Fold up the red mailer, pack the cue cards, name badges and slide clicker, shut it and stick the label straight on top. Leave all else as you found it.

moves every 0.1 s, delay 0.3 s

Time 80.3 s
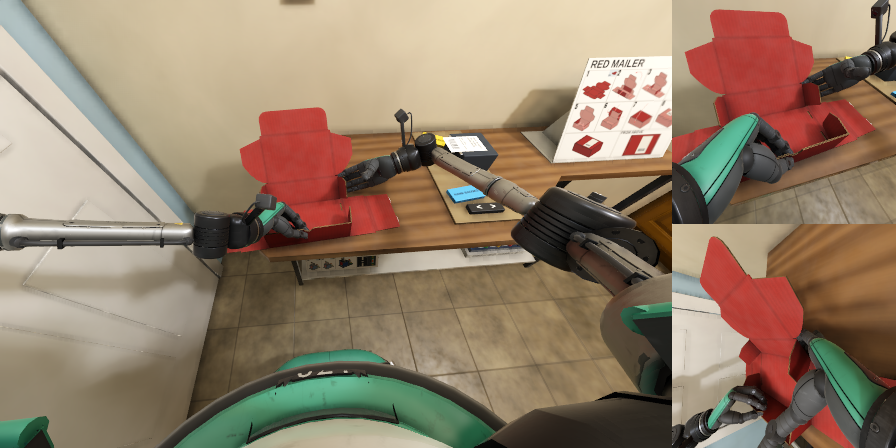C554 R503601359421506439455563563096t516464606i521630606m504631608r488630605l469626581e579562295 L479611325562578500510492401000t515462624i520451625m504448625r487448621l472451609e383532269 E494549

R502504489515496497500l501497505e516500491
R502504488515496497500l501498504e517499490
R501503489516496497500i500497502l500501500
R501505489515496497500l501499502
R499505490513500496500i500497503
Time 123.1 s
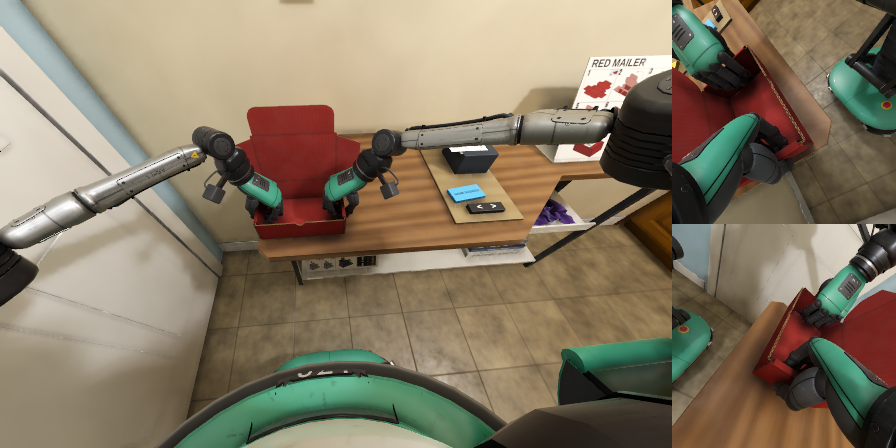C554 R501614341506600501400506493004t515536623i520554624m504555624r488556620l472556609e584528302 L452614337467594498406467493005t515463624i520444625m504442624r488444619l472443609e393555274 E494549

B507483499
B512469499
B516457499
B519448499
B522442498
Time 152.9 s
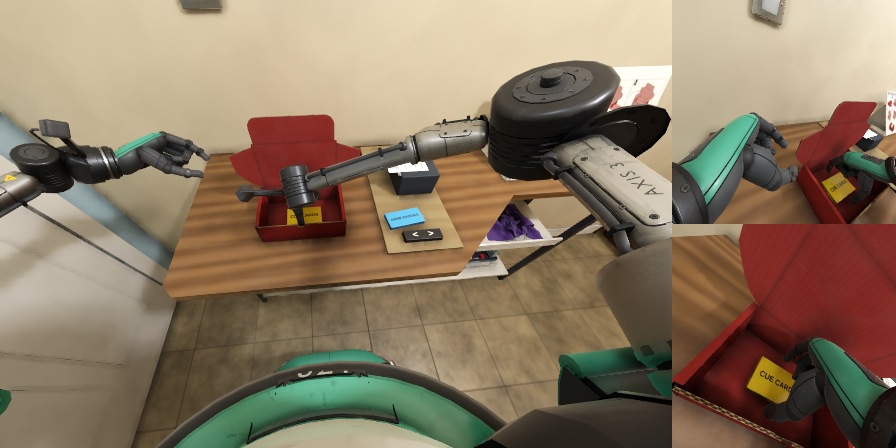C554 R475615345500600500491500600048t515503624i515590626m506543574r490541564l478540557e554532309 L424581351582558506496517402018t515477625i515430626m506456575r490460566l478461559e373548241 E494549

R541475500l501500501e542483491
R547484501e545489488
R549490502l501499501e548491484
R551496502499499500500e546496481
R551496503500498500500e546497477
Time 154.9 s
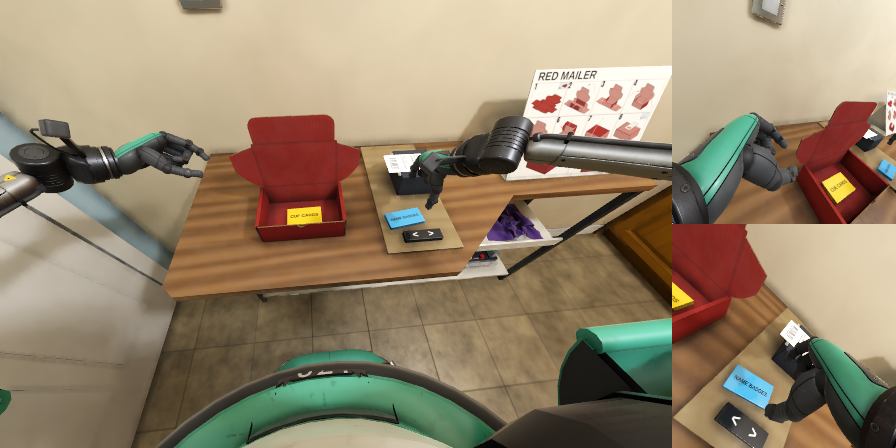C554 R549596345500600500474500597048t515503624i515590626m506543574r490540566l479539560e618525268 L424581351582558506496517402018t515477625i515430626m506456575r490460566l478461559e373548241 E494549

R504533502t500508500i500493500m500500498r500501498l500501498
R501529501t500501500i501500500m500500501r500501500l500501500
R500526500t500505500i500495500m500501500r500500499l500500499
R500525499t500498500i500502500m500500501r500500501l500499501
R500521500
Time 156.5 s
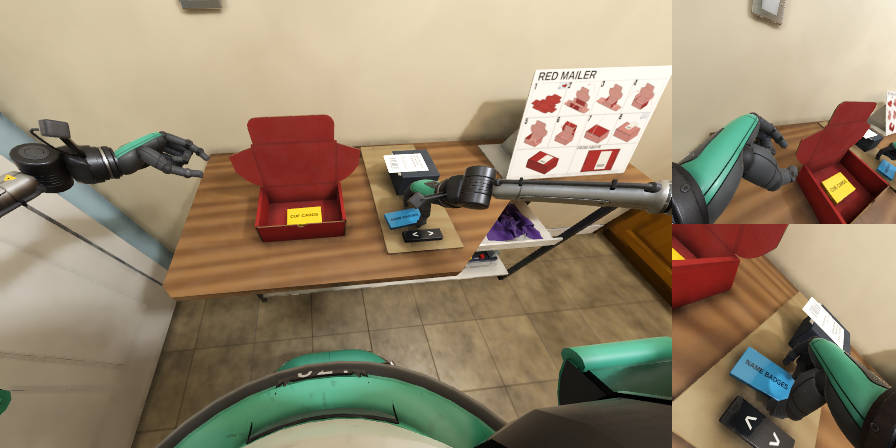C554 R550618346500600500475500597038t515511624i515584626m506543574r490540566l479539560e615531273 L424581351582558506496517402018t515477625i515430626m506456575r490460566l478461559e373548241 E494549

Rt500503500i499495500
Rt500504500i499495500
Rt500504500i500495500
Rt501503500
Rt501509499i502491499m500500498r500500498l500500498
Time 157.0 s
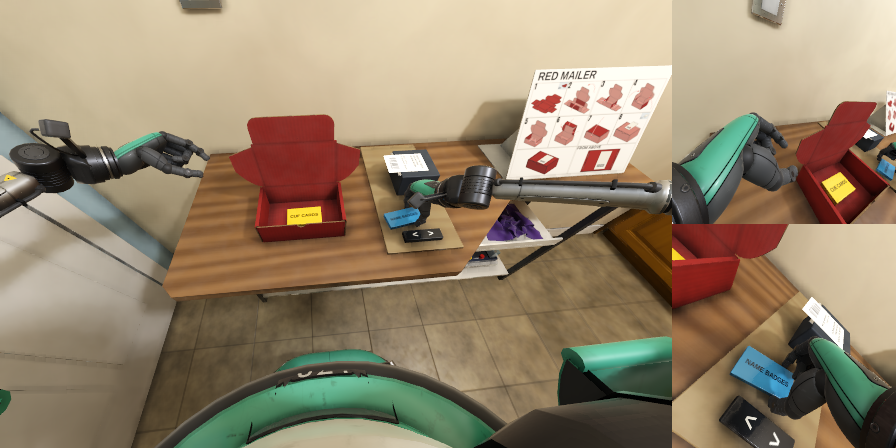C554 R550618346500600500475500597032t515514624i515578626m506543574r490540566l479539560e615531273 L424581351582558506496517402018t515477625i515430626m506456575r490460566l478461559e373548241 E494549

Rt501515498i502485497m500500497r500500497l501500497
Rt501516498i502484497m500500497
Rt501518497i501483496m500500497r500500497l501501497
Ri501484497m500500497r500500497
Rm500500497l500500498
Rt501517497m500500497r500500497l500500498
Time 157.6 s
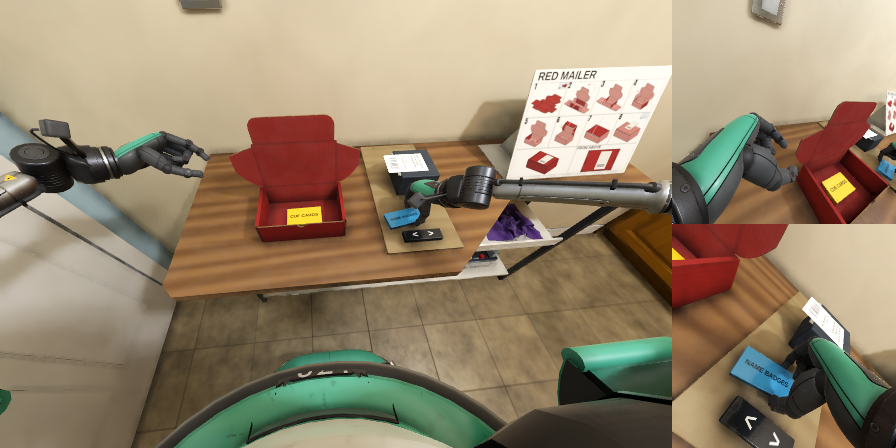C554 R550618346500600500475500597028t515516625i516575625m506543571r490540564l479539557e615531273 L424581351582558506496517402018t515477625i515430626m506456575r490460566l478461559e373548241 E494549

hold
Rm500500497r500500497l500501498
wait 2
R500490500i502483497m500501498r499501498l500501498
R500478500
R499463501
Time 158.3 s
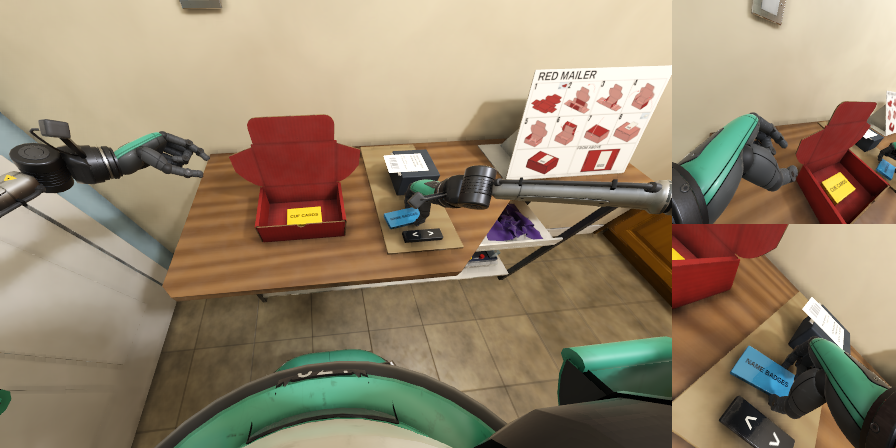C554 R550618346500600500475500597028t515516624i515575625m506543565r491540558l479541553e615531273 L424581351582558506496517402018t515477625i515430626m506456575r490460566l478461559e373548241 E494549

R497455500500501500500m500501499r500502499
R486457500500502500500
R473467500500504500500
R460481500499505500500
R452492501499506500500
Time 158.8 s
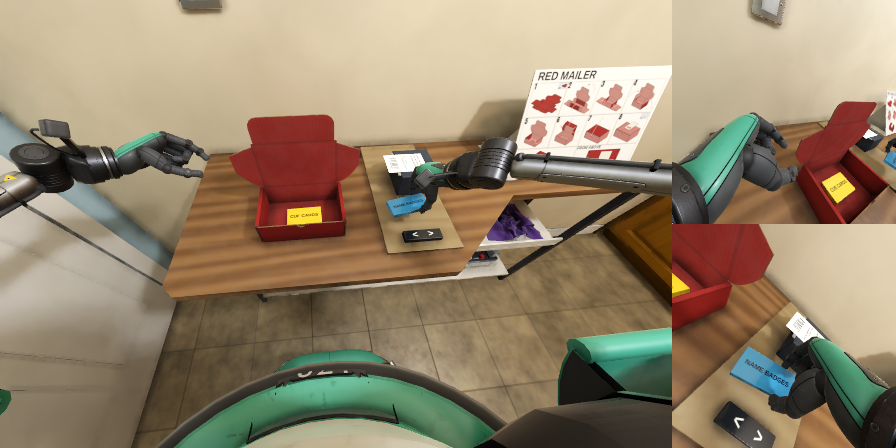C554 R549602346500600501476499597028t515516624i515575626m506545563r490542556l478542551e617528269 L424581351582558506496517402018t515477625i515430626m506456575r490460566l478461559e373548241 E494549

R449498500500506500500e468492541
R449499499501505500500
R449500498500504500500
R449501497500503500500
R450503497500502500500e457501530
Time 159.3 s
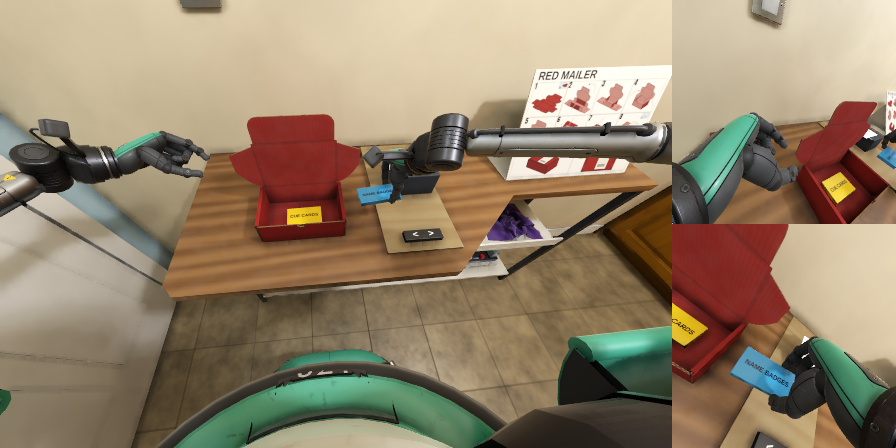C554 R529595346500600500484500599029t515516624i515575626m506545563r490543556l478542551e607524283 L424581351582558506496517402018t515477625i515430626m506456575r490460566l478461559e373548241 E494549

R450504497500502501500e457501526
R450506498e454504523
R450509499501501500500e453508520
R451511501e453510516
R455515501e455512512
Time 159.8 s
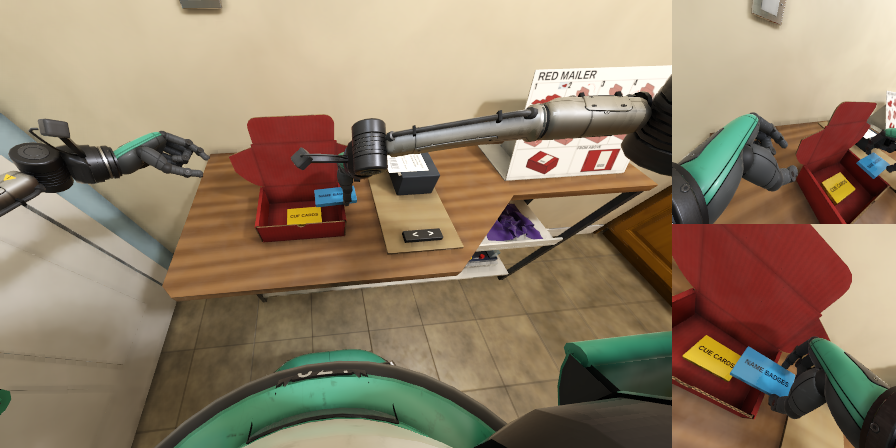C554 R503596345500600500490500599029t515517624i515575626m506545563r490543556l478542551e586523300 L424580351581558506496517402018t515477625i515430626m506456575r490460566l478461559e373548241 E494549

R470525500e468516507
R488534500t500516497e483519503
R499530500500500501500e492516501
R501520500
R501513500
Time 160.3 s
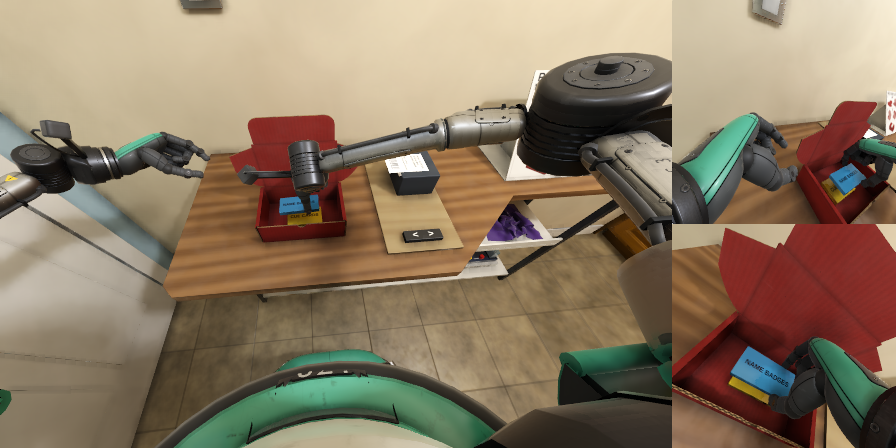C554 R480606345501600500491500600029t515517624i515575626m506545563r490543556l478542551e564529308 L424581351582557506496517402018t515477625i515430626m506456575r490460566l478461559e373548241 E494549

R501512499
R500507500
hold
hold
R501500499
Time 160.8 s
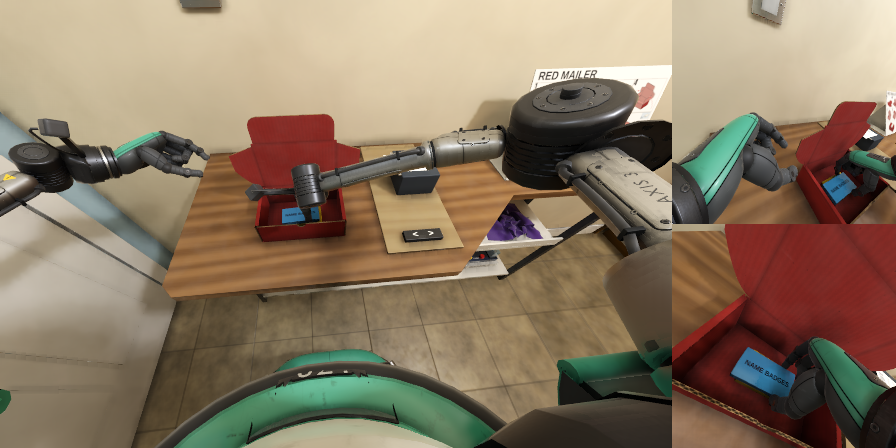C554 R479616345500600500491500600029t514516624i515575626m506545563r490543556l478542551e561535308 L424580351582558506496517402018t515477625i515430626m506456575r490460566l478461559e373548241 E494549

Rt501513498i502487498
Rt500504500i500496500
R500500500t500499500i500501500
Rt500499500i500501500
Rt500498500i500501500
Rt500498500i500502500
Rt500495500i500506500m500499502r500499501l500499501
Rt500492500i500509500m500499505r500497503l501498503
Rt501495500m500499506r500498506l501498505
Rm500500506
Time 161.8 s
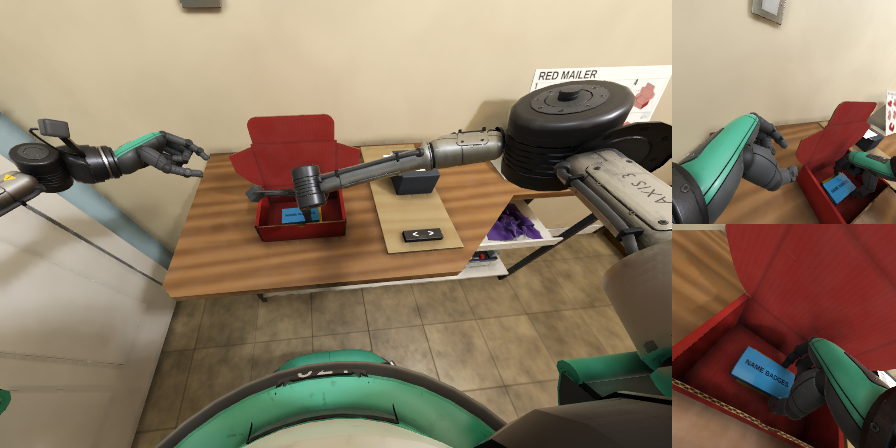C554 R479616345500600500491500600033t514513624i515578626m506545563r490543556l478542551e561535308 L424580351582558506496517402018t515477625i515430626m506456575r490460566l478461559e373548241 E494549

R500498500m500500506r500500503
R500489500m500500505r500500502l500500502
R501477499r500500502
R506465497m500500502r500500502l500500502e511480499
R514459496r500500502l500500502e519475497
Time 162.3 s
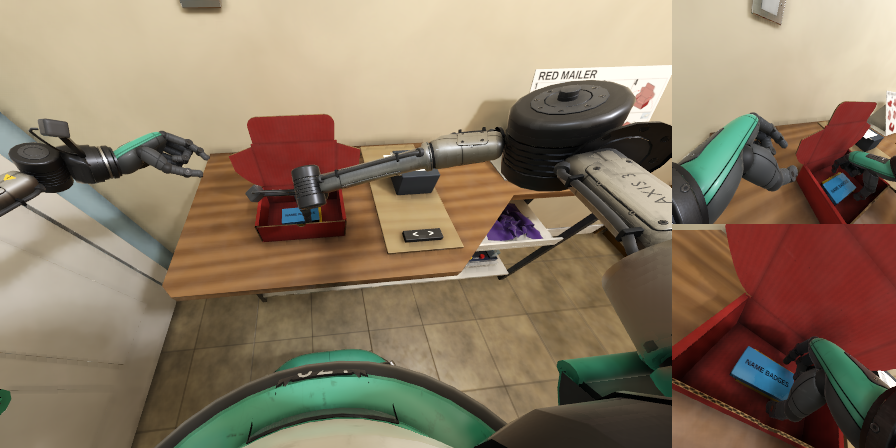C554 R479616345500600500491500600043t515507624i515587626m506544570r490540561l479539556e561535308 L424580351582558506496517402018t515477625i515430626m506456575r490460566l478461559e373548241 E494549

R528464497r500500502e531478493
R540475498r500500502l500500502e540485489
R548485499499500500500e546490484
R550492498498500499500e545493481
R550495497497500499500e543495478
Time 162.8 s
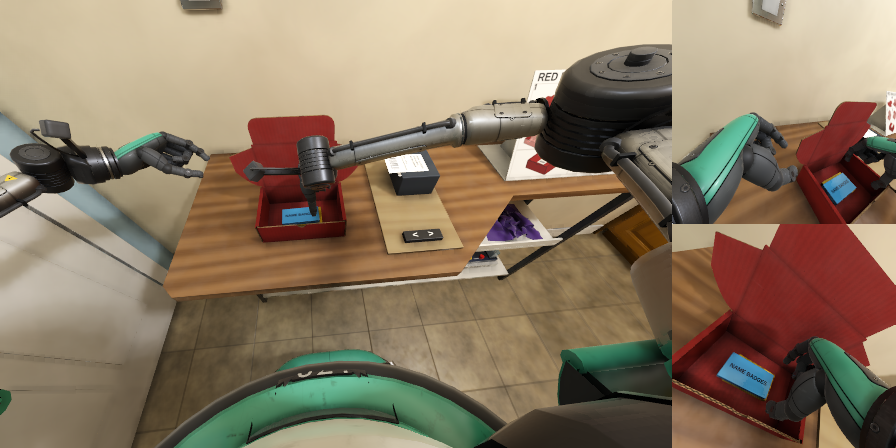C554 R485600344500600501490499600043t515507624i515587626m506544574r490540565l478539559e570527307 L424581351582557506496517402018t515477625i515430626m506456575r490460566l478461559e373548241 E494549

R550498496496500499500e542498475
R550498496496500500500e541499471
R550498495497500500500e539500468
R549499491496500499500e535501467
R548502486494500499500e532503465
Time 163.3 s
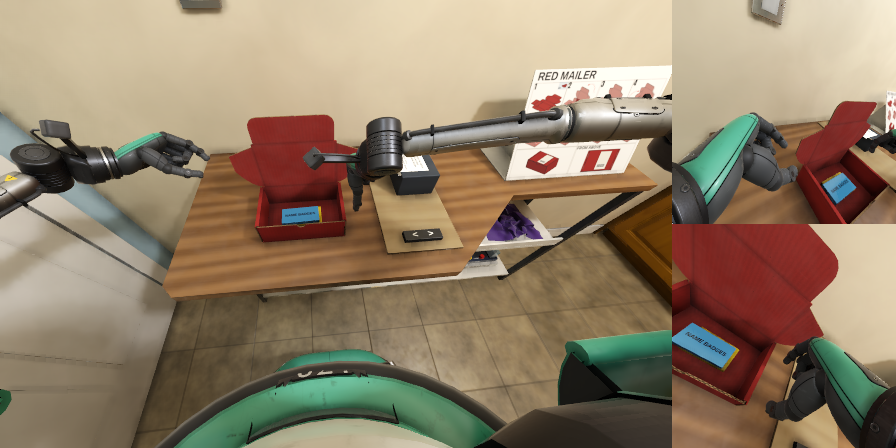C554 R511595342500600497491503600043t515507624i515587626m506544574r490540566l478539560e593523296 L424581351582557506496517402018t515477625i515430626m506456575r490460566l478461559e373548241 E494549

R547501484494500499500
R547502482493500499500
R546502481493500499500
R543502483493500499500
R527501489
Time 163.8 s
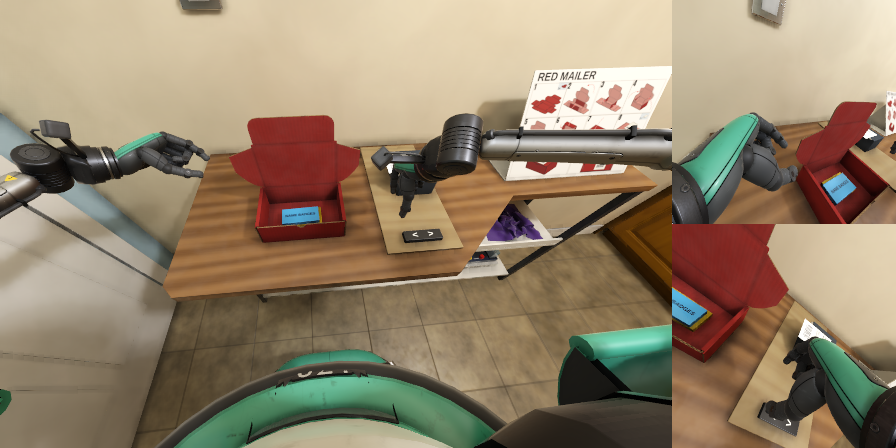C554 R534595338501600490491510599043t515507624i515587626m506544574r490540566l478539560e612524277 L424581351582558506496517402018t515477625i515430626m506456575r490460566l478461559e373548241 E494549

hold
R500500500
hold
hold
hold
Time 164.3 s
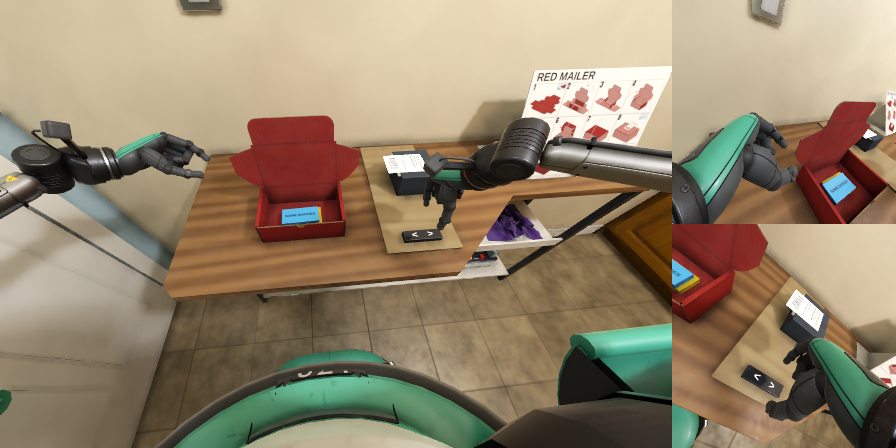C554 R553596330502598481490519598043t515507624i515587626m506544574r490540566l478539560e620527262 L424581351582558506496517402018t515477625i515430626m506456575r490460566l478461559e372548241 E494549

R501514500503500500500t500504500i500497500
R501526501506499501500i500491500
R501521500t500504500
Rt500504500i500497500
Rt500504500i500498500
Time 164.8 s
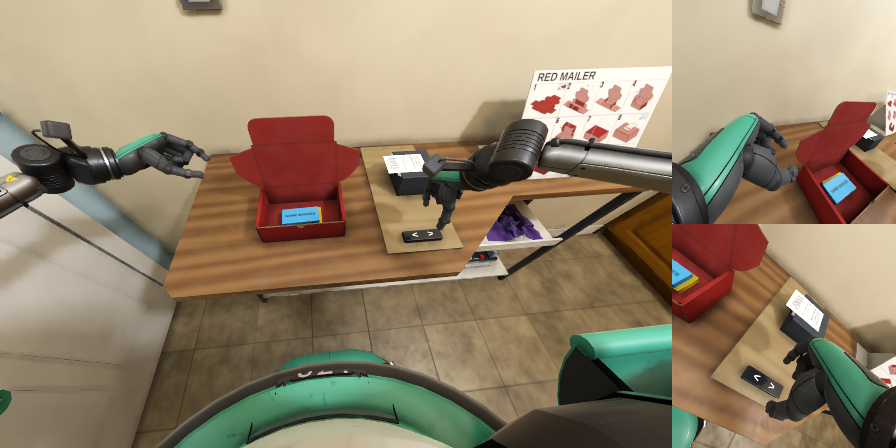C554 R553598330502598482491518598042t515508624i515586626m506544574r490540566l478539560e620528262 L424581351582558506496517402018t515477625i515430626m506456575r490460566l478461559e373548241 E494549

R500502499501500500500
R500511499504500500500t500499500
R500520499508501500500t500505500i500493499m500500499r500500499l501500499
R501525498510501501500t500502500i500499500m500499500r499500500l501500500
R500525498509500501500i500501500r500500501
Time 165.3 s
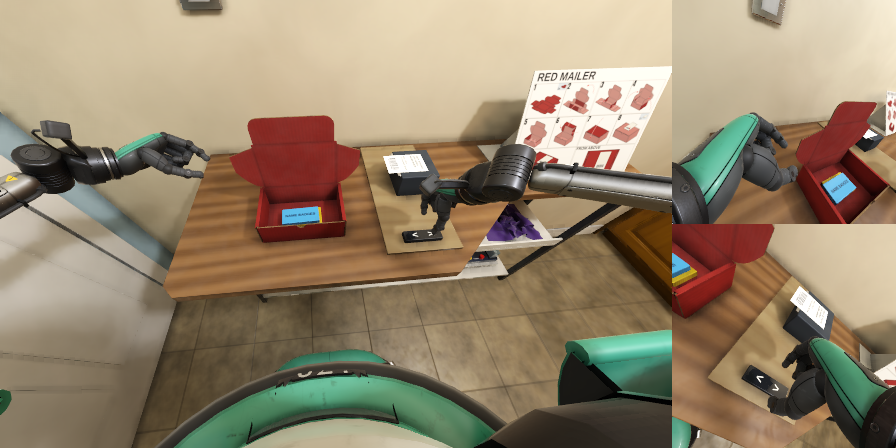C554 R553604330501599486490514598032t515514624i515578626m506544574r490540566l478539560e621529262 L424581351582558506496517402018t515477625i515430626m506456575r490460566l478461559e373548241 E494549

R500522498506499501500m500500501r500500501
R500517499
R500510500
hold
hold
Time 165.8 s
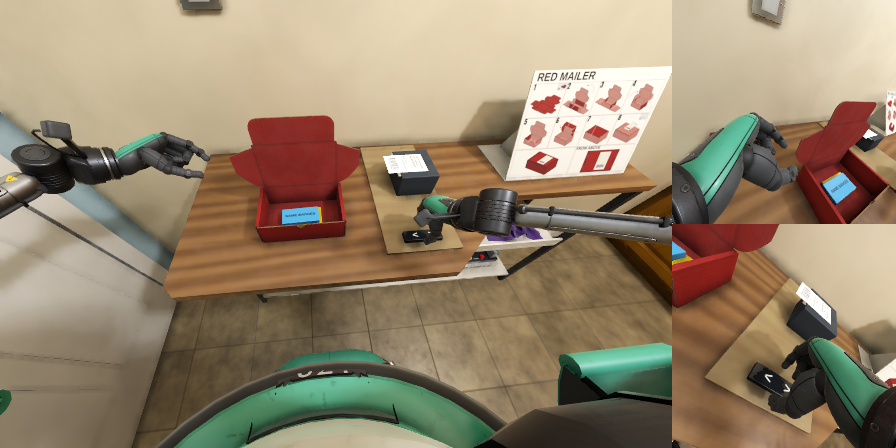C554 R553616330500600500490500599029t515516624i515577626m506543574r490540566l479539560e621533261 L424581351582558506496517402018t515477625i515430626m506456575r490460566l478461559e373548241 E494549

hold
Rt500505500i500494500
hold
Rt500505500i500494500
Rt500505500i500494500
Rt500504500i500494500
